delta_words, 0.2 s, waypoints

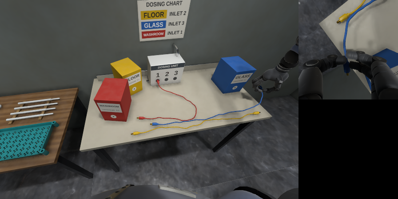R 758 580 592, 1 100 5, -90 -1 43, 1, tips 0 -15 158, 15 3 159, -15 13 160. Base. Head 0 48. Camera 687, -1 75 66, 100 1 0

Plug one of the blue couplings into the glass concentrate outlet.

R left 11 near 1 ccw 9 close 1t500515491i500488493m500486493 B500501500 E500500
